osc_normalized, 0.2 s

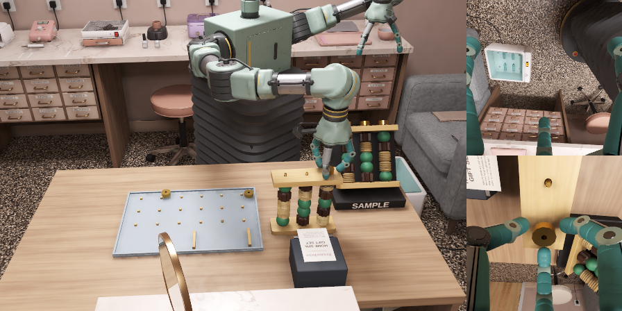R 617 -233 203, 0 0 -100, -47 88 0, 40, tips 0 -28 147, 24 15 147, -24 14 146. L 351 286 339, 0 0 -100, 0 -100 0, 142, tips 0 82 147, 71 -41 147, -71 -41 147. Base. Camera 1208 -1007 859, -66 52 -54, 62 78 -2

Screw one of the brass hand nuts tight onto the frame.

[-0.002, -0.003, 0.002, 0.001, 0.007, 0.672, 0.44, 0.000, 0.000, 0.000, 0.000, 0.000, 0.000, 0.000, 0.000, 0.000, 0.000, 0.000, 0.000, 0.000, 0.000, 0.000, -1.00, 0.000, 0.000, 0.000, 0.000, 0.000, 0.000, 0.000, 0.000, 0.000, 0.000, 0.000, 0.000]
